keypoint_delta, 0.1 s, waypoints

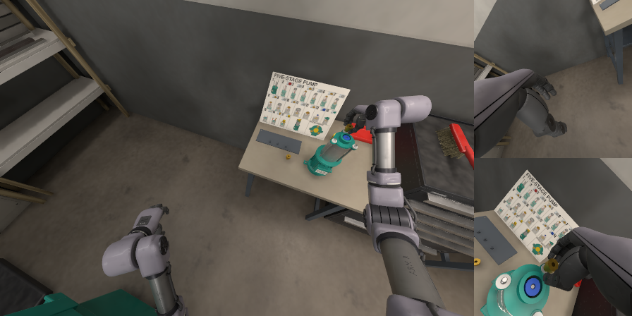R 476 520 441, 1 100 -1, 9 1 100, 29, tips 14 25 124, 22 68 125, 5 68 125, -11 40 61, -27 38 55. L -285 659 82, -5 100 -2, 12 -1 -99, 60, tips 15 -10 125, 24 -84 126, 5 -84 125, -14 -85 122, -36 -84 109. Base. Camera 1574, 0 87 49, 100 0 0

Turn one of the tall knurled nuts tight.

R502499499527500514468499490t501502500i500498500m500499500r500500504l500499504 L501500500498501497497499506t500500500i500500500r500500500l500500500 B500500500
